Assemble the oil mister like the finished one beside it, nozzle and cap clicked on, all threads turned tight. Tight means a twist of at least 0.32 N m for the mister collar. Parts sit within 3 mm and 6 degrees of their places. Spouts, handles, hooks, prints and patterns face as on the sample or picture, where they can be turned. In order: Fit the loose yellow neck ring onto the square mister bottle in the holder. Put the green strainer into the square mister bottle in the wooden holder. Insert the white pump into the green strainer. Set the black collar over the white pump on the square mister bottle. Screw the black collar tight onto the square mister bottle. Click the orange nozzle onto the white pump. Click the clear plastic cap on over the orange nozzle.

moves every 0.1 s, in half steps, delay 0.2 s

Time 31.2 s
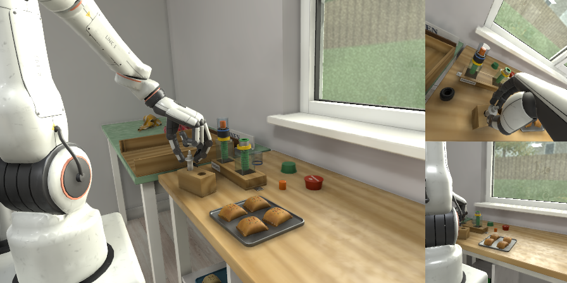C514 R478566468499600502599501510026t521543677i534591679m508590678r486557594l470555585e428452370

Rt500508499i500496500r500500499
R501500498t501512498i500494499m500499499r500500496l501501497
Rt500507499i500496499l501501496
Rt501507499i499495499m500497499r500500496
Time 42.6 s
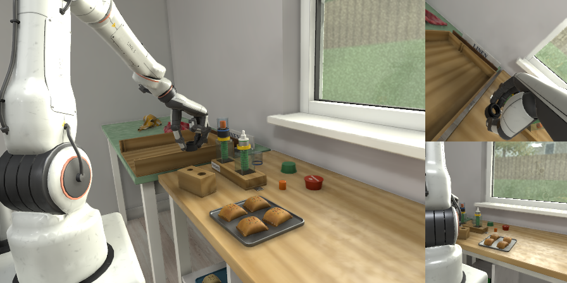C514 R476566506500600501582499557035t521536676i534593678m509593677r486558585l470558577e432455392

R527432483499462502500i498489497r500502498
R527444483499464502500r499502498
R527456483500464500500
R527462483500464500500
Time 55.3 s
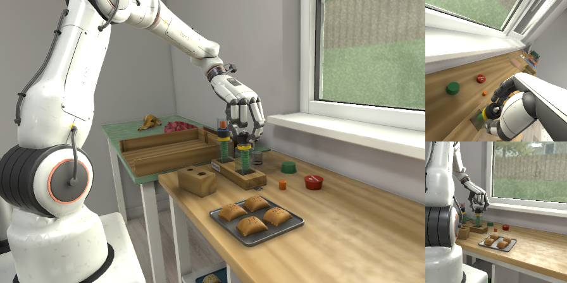C514 R521554476499600499569500428049t521531676i533601678m509601677r486558593l470556584e448463408

R498496495503410499500
R498494495503410499500
R498494495503420499500
R498494495503432499500
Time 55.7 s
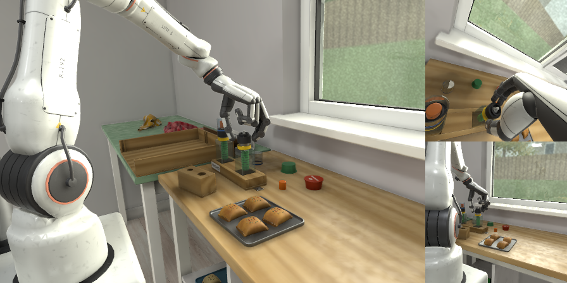C514 R521554476499600499600501499049t521531676i533601678m509601677r486558594l470556584e439455390

R500496496503440499500
R502496496503448499500
R502498496503456499500
R502496496504462500500
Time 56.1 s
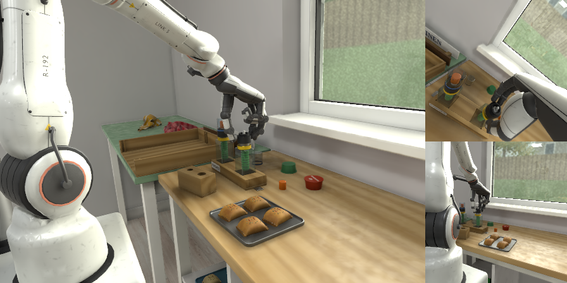C514 R520554475500600498588501548049t521531676i533601678m509601677r486558594l470556584e435453380

R502496496502464501500
R502498496502466501500
R502500496502466501500
R502498496502466501500
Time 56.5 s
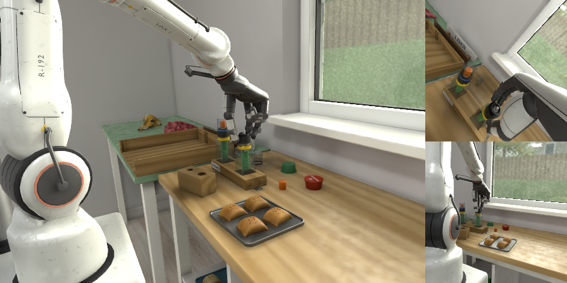C514 R520553475500600499569501572049t521531676i533601678m509601677r486558594l470556584e435453378

R502496496502464501500
R501498498502462501500
R501500498501460503500
R501498498499454502500
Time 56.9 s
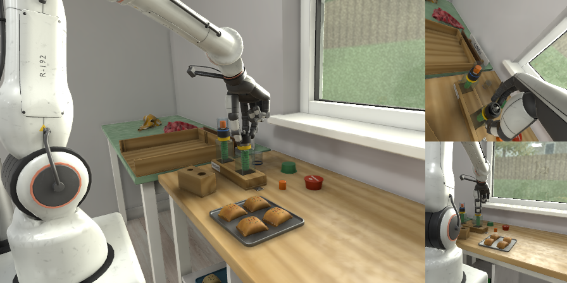C514 R521553475501600500547500588049t521531676i533601678m509601677r486558594l470556584e437453378

R501498498500446500500
R501498498501440503500
R501500498501434503500
R501500498499428502500
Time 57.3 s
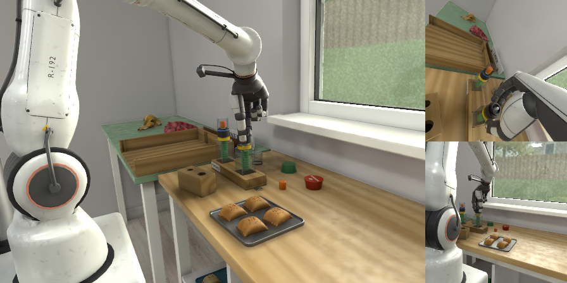C514 R521553475501600499511500599049t521531676i533601678m509601677r486558594l470556584e443454382

R501500498498420504500
R501500498498414504500
R501500498498412504500
R500500500498412504500
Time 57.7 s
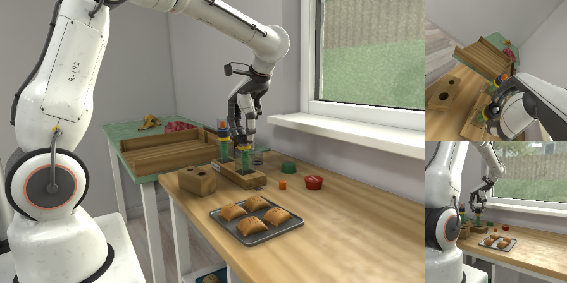C514 R521553476501600500455500589049t521531676i533601678m509601677r486558594l470556584e457459390

R500500500497422503500t500505500i500495500m500496500
R498500499497436503500
R499500497497458503500i500494500m500496501
R499500497497482503500t500503501i500494500m500496501
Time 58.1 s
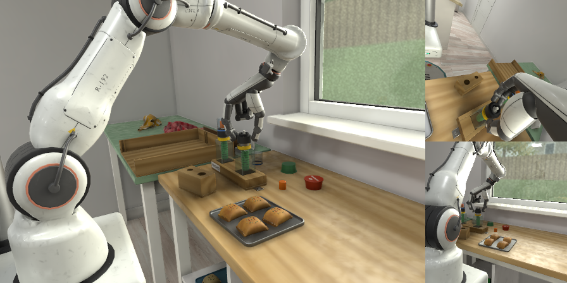C514 R521553476501600502414500551046t521532676i533600678m509600677r486558594l470556584e471470402

Rt500498500i500499500m500496500
Rm500494500
Rt500503499i500498499m500499499
Rt500511499i500494499m500497499r500500498l500500499
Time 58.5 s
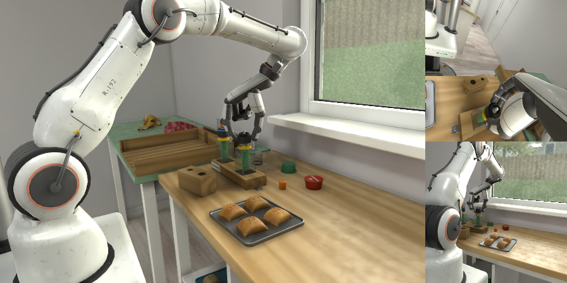C514 R521553476500600501406499533039t522534677i534595678m509595678r486558594l470556584e474475406

Rt501517497i499491498m500495498r500500496l501500496
R500498496t501516497m500494498r500500496
Rm500493497r500500496l501501496
R500498496r500500496l501501496
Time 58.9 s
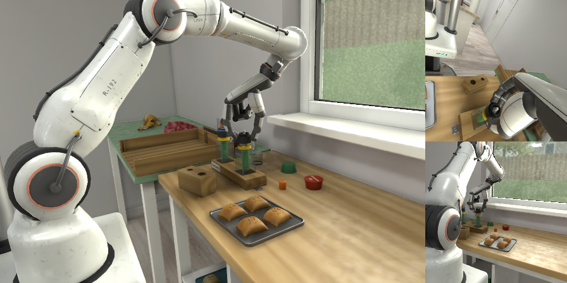C514 R521553476499600500406499533036t521537677i534593678m509594678r486558592l470556583e474475406

Rm500493498r500500496
Rt501515497i499491498r500501496l500501497
R499498497500504500500t502516496r499501496l500501497
R499498497500522500500r499501496l500501497
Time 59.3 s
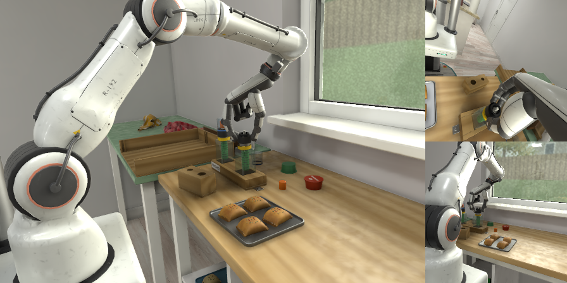C514 R521553476499600500406499534035t521537677i534593678m509594678r486557586l470557577e474475406

R500498496501544498500t502517496m500492497r499501496l500501497
R498498495501564498500t503518496i498490498m500491497
R498498495501580498500t503520495i498489497m500490496r500502498l500501498
R498498495503586499500
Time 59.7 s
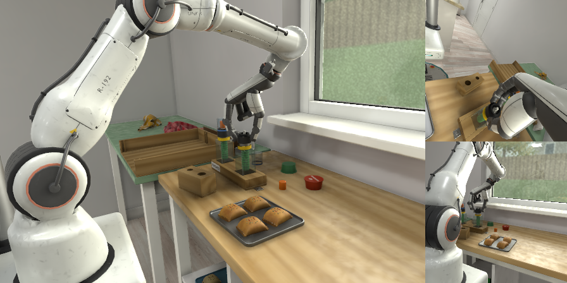C514 R521553476500600499416500555035t521537677i534593678m509594678r486559581l469558573e472471403

R498498495503588497500r500502499
R500496494503588497500t504521495
R498496495503582497500
R498496495502578496500
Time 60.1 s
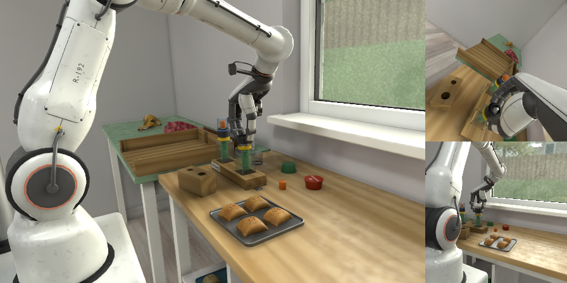C514 R521554476499600499467501594034t520537677i534592678m509594678r486560580l469559572e459461391

R498496495502570496500
R497496497502562496500
R497496497502554496500
R498496499502548496500
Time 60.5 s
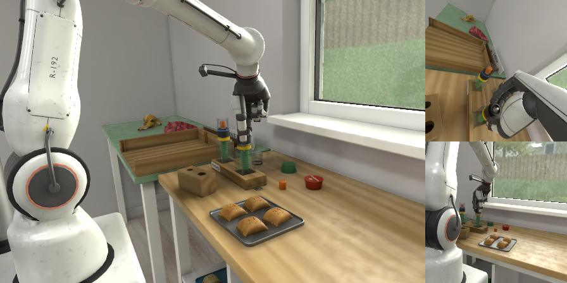C514 R521554475498600500523501597034t521537677i534592678m509593678r486561579l469559572e445455383

R498496499499542497500
R499496497499538497500
R499496497499536497500
R496496498501534498500
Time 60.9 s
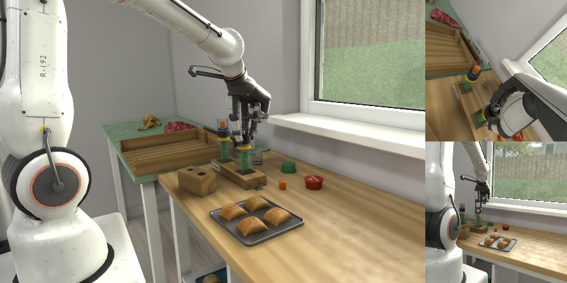C514 R521554475499600500552500585035t521537677i534592678m509593678r486561579l469559572e438453379

R498496499501534498500
R498496499498536499500
R498496499498536499500
R500496500498540499500t505521495i498489497m499491497
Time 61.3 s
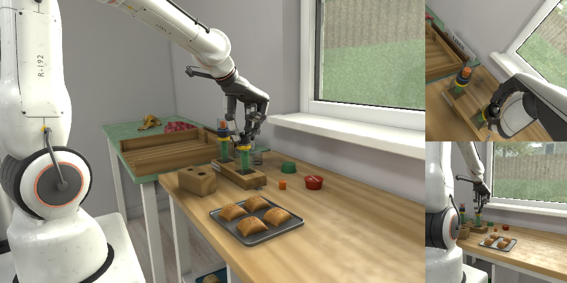C514 R520554475500600501576500566034t521537677i534592678m509593678r486561579l469559572e435453377

R499496497498546499500
R498496499498556499500
R500496500500568500500
R500498500500580500500
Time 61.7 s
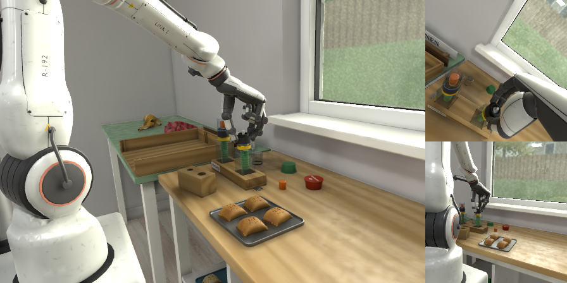C514 R520554475499600500593500537034t522537677i534593678m508593678r486561579l469559572e435453379

R500498500498588499500
R499498502497592501500
R499498502497592501500
R500500500497592501500
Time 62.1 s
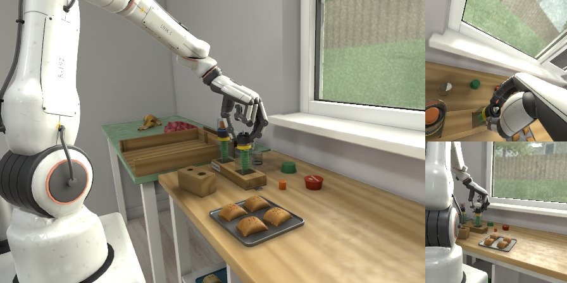C514 R521554475500600502599500484034t522537677i534593678m508593678r486561579l469559572e439455390

R500500500497592501500
R501500498498592504500
R501500498498594504500
R499500497499592502500
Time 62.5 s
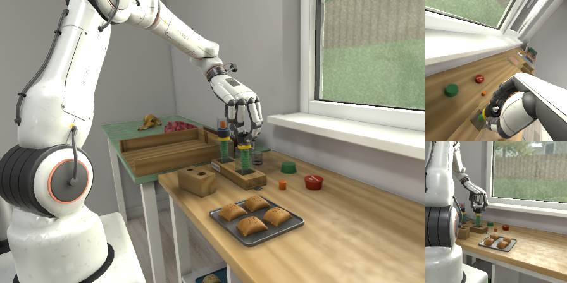C514 R521554476501600501558500419034t522537677i534593678m508593678r486561579l469559572e448463408

R498502499499588502500t502516496i499491497m500494498
R499500497501574503500t501505499i500497499m500498499
R501500498501556503500t500499500i500501500m500501500
R499500497501530503500t500499500i500501500m500501500
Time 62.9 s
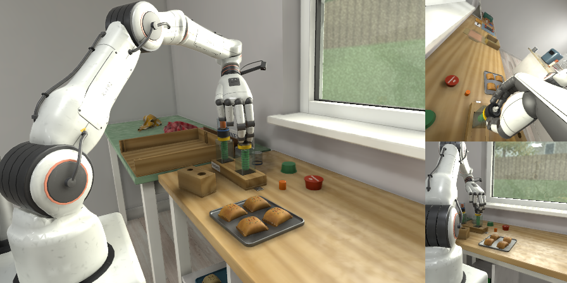C514 R521554476502600500501500400035t522537677i534593678m508593678r486561579l469559572e460477422

R498500499501510503500t501499500i499502500m500502500
Rt501498500i500502500m500502500
Rt501495500i500507500m500505500r500499502l500499502
Rt499496500m500506500r500496505
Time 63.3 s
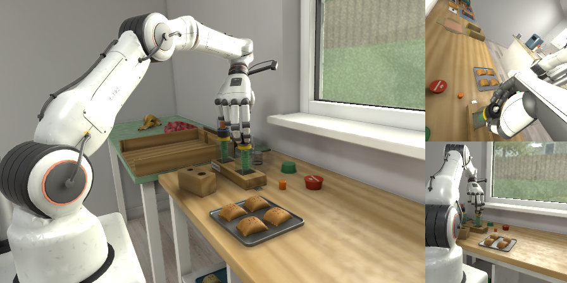C514 R521554476501600500475500403039t522535677i534595678m508596678r486561579l469559572e466483425

Rt499498500r500498508l500499506
R497498497500494500500t499500500i500501500m500501500r500499506l502496506
R497498497500476500500r500500503l501498507
R499496497500454500500r500500503l501499506
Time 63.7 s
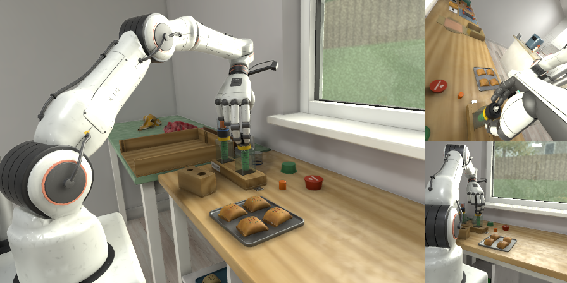C514 R521554476500600500475500403050t522531677i534602678m508602678r486558586l469558577e466483425

R497496497500432500500r500500503
R497496497500416500500r500500503
R496496498500408500500r500500503l501500501
R497494497501406498500r500500503
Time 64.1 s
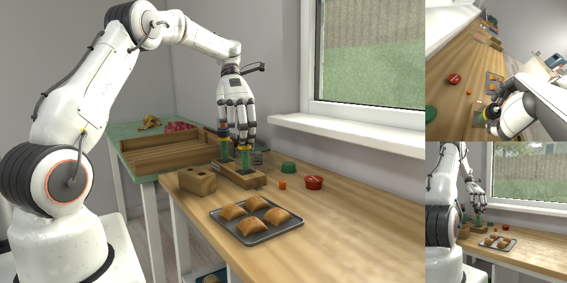C514 R521554476500600500508500400049t522531677i534602678m508601678r486558590l470556583e460476422

R497494497501408498500
R497494497501410498500
R497496497501408498500
R498496495501408498500
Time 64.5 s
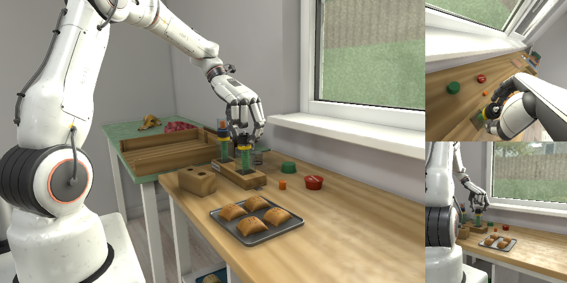C514 R521554476499600499576501435049t521531677i534602678m508601678r486558593l470555584e448463408

R498496495503408499500
R498496495503410499500
R498494495503422497500
R500496496503434499500
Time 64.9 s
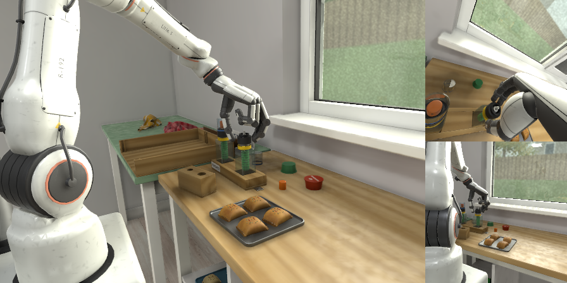C514 R521554475499600499600501501049t521531677i534602678m508601678r486558594l470556584e439455390

R500496496503442499500
R502496496503450499500
R502496494503454499500
R502496494502460501500
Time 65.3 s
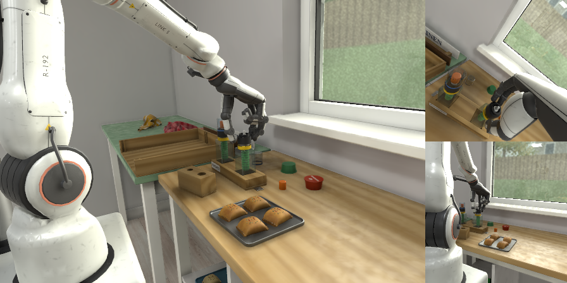C514 R520554475500600499587501549049t521531677i534602678m508601678r486558594l470556584e435453380

R502498496502464501500
R501498498502466501500
R502498496502466501500
R502500496502466501500
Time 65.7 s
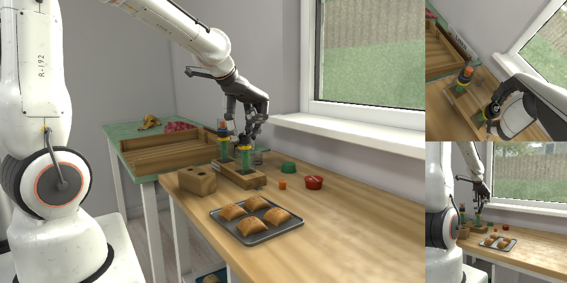C514 R520554475500600499571500570049t521531677i534602678m508601678r486558594l470556584e435453378

R502500496502466501500
R501498498502464501500
R501498498499458502500
R501498498499454502500
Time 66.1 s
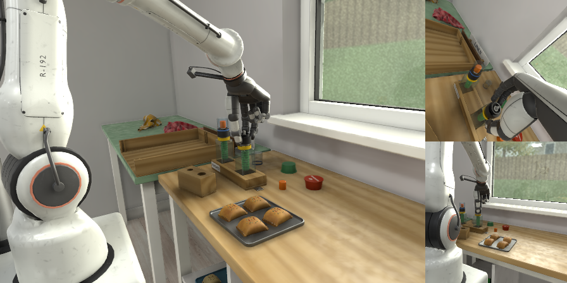C514 R520554475501600500547500588049t521531677i534602678m508601678r486558594l470556584e437453379

R501498498501446503500
R501500498501440503500
R501500498501432503500
R501500498499424502500
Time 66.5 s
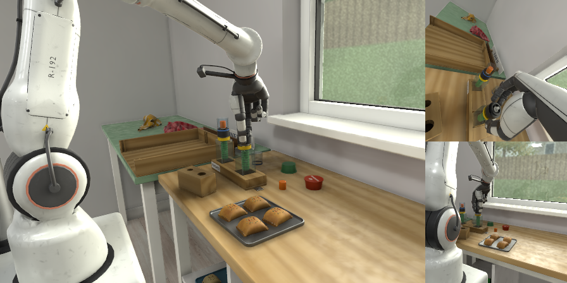C514 R520554475501600499516500599049t521531677i534602678m508601678r486558594l470556584e444454382

R501500498499418502500
R501502498498414504500
R501500498498414504500
R501500498497414503500t500502500i500498500
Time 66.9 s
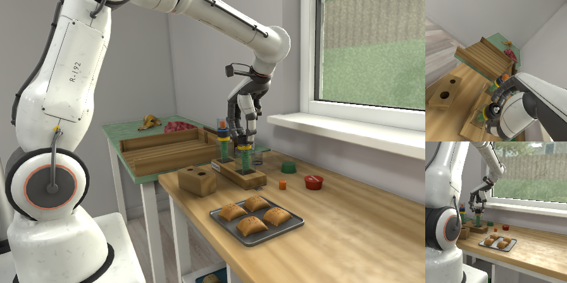C514 R521554476502600501453500588049t521531677i534602678m508601678r486558594l470556584e457460390

R501500498497422503500t500506500i500494500m500495500
R500502500497438503500
R498500499497460503500t500505500i500494500m501495500
Rt500505500i500494500m501495500
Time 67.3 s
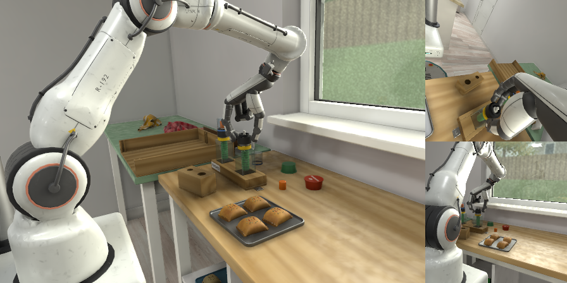C514 R521554476501600502411500545042t522535677i534598678m508598678r486558594l470556584e471470402

Rt499500500i500494500m500495500
R500500496497500501500t500505499i499497499m500498499
Rt501513497i498494498m499496498r500500497l500501497
Rt502521494i498492497m500493497r500500496l501500496
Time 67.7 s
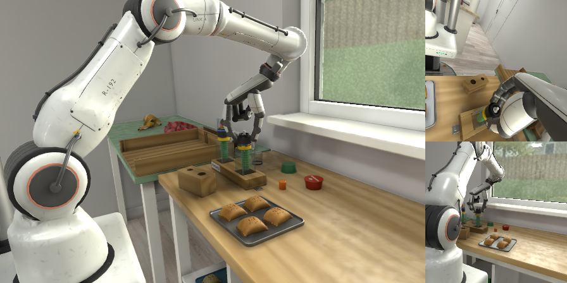C514 R521554476500600501406500534037t521536677i534593679m509594678r486558594l470556584e474475406

R499498497500514500500t502521494i499490497m500492497r500500496l501501496
R499498497500536500500t502521495i499488497m500490497r500500496l501501496
R498498495500558500500r500500496
R498496495501576498500t502520495r500501496l500501497
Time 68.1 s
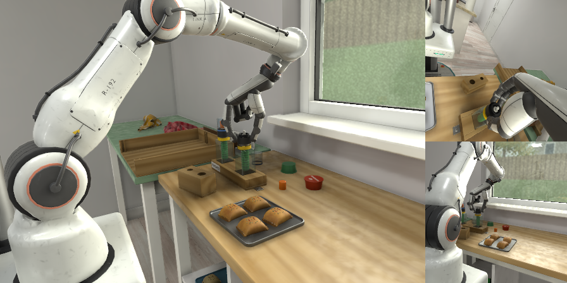C514 R521554476500600500409500541034t522539676i534594678m509594678r486557589l470556580e474474406

R498496495503586497500i498489497r499501496l500501497
R498498495503588497500
R499496493503590497500r499501496l500501497
R499496493503586497500
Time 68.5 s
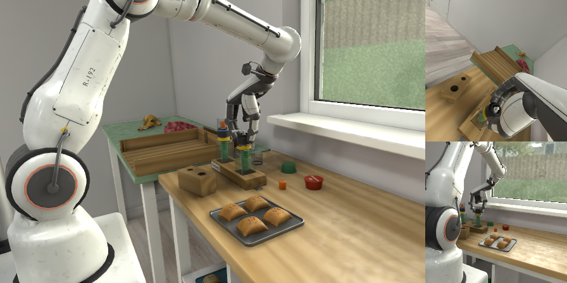C514 R521554476499600499446501584034t521539677i534593678m509594678r486558584l470558576e464464396

R498496495503578497500r500501497l500501497
R497496497502572496500r500502498
R497496497502564496500
R497496497501556498500
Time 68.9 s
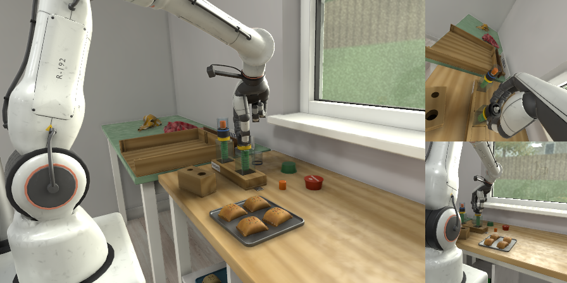C514 R521554475499600500506500600034t521539677i534593678m509594678r486559580l469559573e449456385

R499496497499550497500
R499496497499546497500
R497496497501540498500
R496496498501536498500
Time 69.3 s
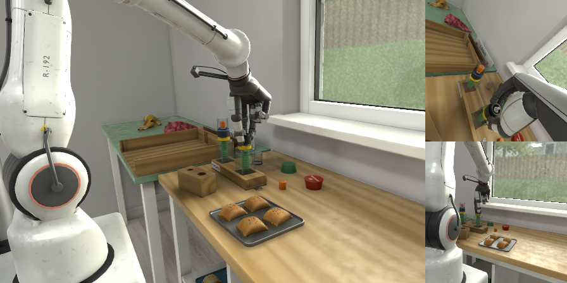C514 R521554475499600500546501589034t521539677i534593678m509594678r486560580l469559572e440453380

R498496499499534497500
R498496499499534497500
R498496499498534499500
R499496497498534499500
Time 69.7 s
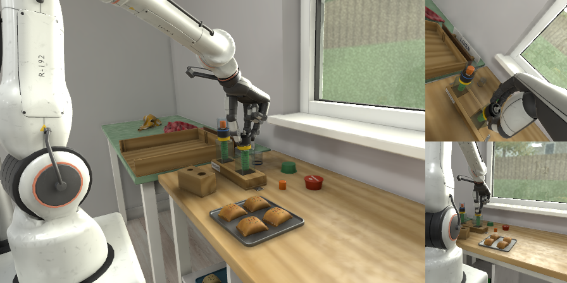C514 R521555475499600500569500572034t521539677i534593678m509594678r486560580l469559572e436453378

R499496497498538499500
R498496499500542500500t504520494r500501499
R498496499500552500500
R498496499498564499500
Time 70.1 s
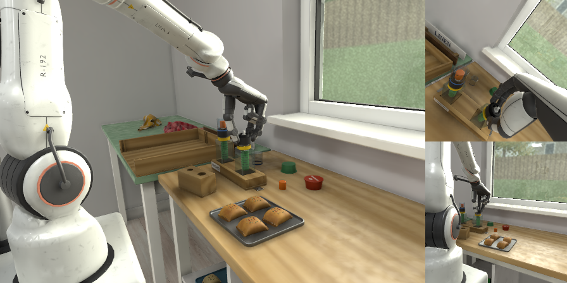C514 R520555475499600500587501550034t521539677i534593678m509594678r486560580l469559572e435453378

R500496500498576499500
R500496500498586499500
R500498500498590499500
R500498500497590501500
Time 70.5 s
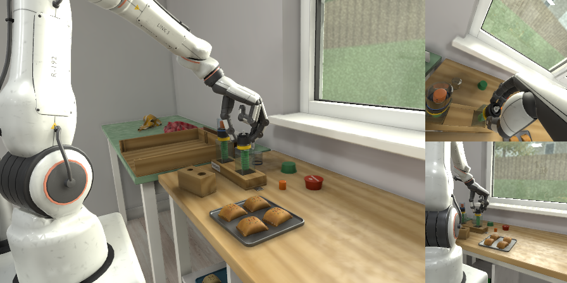C514 R521554475500600501600500500034t522538676i534593678m509594678r486561579l469559572e437454385

R500498500497594501500
R500500500497592501500
R500500500498592504500
R501500498498594504500
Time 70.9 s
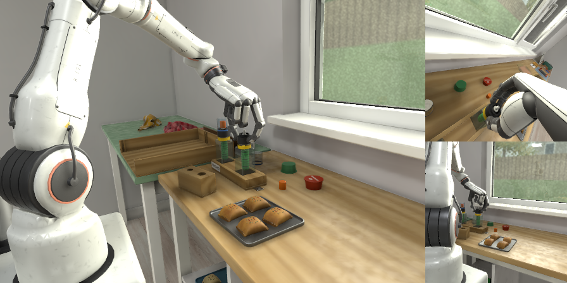C514 R521554475501600501582500443034t522538676i534593678m509594678r486561579l469559572e444460402

R501500498499594502500
R499500497499592502500t502519495
R499500497501580503500t501509498i499495499m500496499
R499500497501564503500t500499500i500501500m500500501
